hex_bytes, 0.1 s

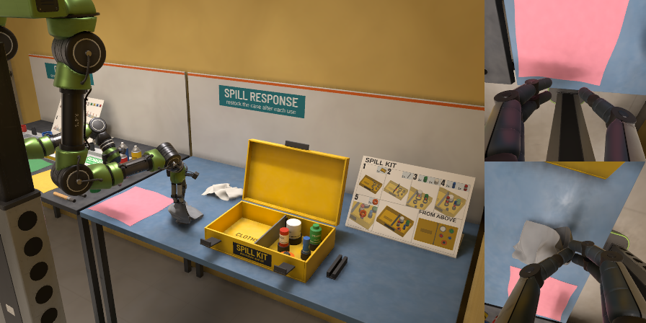R -247 772 1518, 5 100 7, -22 8 -97, 0, tips 0 3 142, 12 13 146, -12 16 145. L -554 759 1666, 0 100 0, 84 0 -54, 40, tips 0 29 145, 12 -28 146, -12 -28 147. Base. Camera 1736, 0 38 93, 100 1 0

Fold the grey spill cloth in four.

7FC87C8687DF7FF7FCFFC800800800800800800800800800800800800800800800AEA800800800800800800800800800800800800
